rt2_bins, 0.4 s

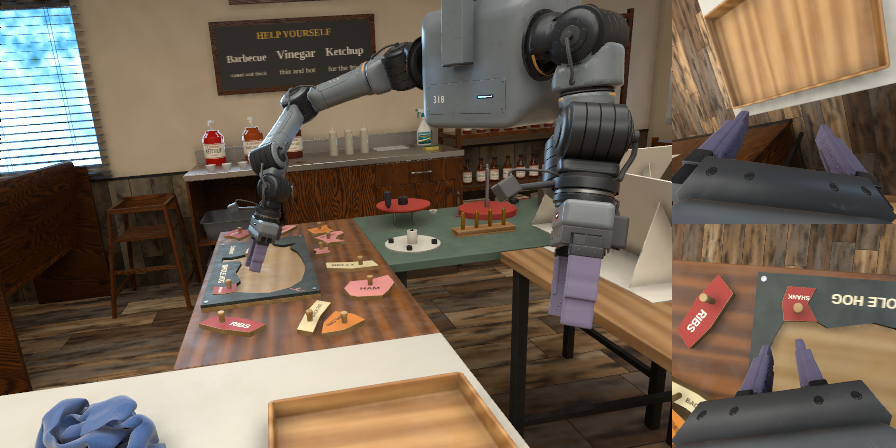R 491 -350 87, 37 -6 -93, -15 -99 1, 32. L 433 468 233, 34 13 -93, -73 -59 -35, 94. Base. Camera 911 740 487, -51 -82 -26, -83 55 -7

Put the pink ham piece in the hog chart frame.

0 69 168 128 129 128 185 168 128 128 128 128 128 128 0 128 128 128
